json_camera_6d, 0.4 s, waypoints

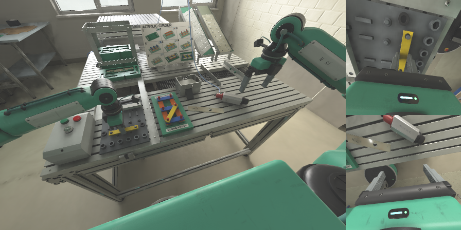R 350 -123 521, 0 67 74, 95 -22 20, 110. L -228 65 553, 0 68 73, 30 69 -65, 21. Camera 481, 0 -68 -74
{"right": {"position": [0.350, -0.123, 0.521], "rotation": [-0.298, -0.704, 0.645, 0.955, -0.223, 0.197], "gripper": 0.110}, "left": {"position": [-0.228, 0.065, 0.553], "rotation": [0.953, -0.220, 0.209, 0.304, 0.695, -0.652], "gripper": 0.021}}

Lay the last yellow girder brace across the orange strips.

{"right": {"position": [0.350, -0.123, 0.521], "rotation": [-0.298, -0.704, 0.645, 0.955, -0.223, 0.198], "gripper": 0.110}, "left": {"position": [-0.225, 0.049, 0.541], "rotation": [0.947, -0.235, 0.218, 0.320, 0.690, -0.649], "gripper": 0.000}}
